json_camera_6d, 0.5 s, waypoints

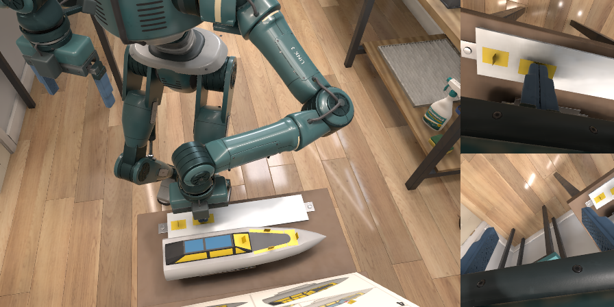R -280 -112 647, 1 58 82, 96 23 -17, 110. L -61 138 770, 1 58 82, 99 -13 8, 0. Base. Camera 743, -1 -58 -82
{"right": {"position": [-0.280, -0.112, 0.647], "rotation": [0.287, -0.785, 0.549, 0.958, 0.228, -0.175], "gripper": 0.110}, "left": {"position": [-0.061, 0.138, 0.770], "rotation": [-0.149, -0.805, 0.574, 0.989, -0.129, 0.075], "gripper": 0.000}, "base": [0.000, 0.000, 0.000]}

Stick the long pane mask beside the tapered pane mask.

{"right": {"position": [-0.280, -0.112, 0.647], "rotation": [0.287, -0.785, 0.549, 0.958, 0.228, -0.175], "gripper": 0.110}, "left": {"position": [-0.058, 0.098, 0.696], "rotation": [-0.149, -0.805, 0.574, 0.989, -0.129, 0.075], "gripper": 0.000}, "base": [0.000, 0.000, 0.000]}
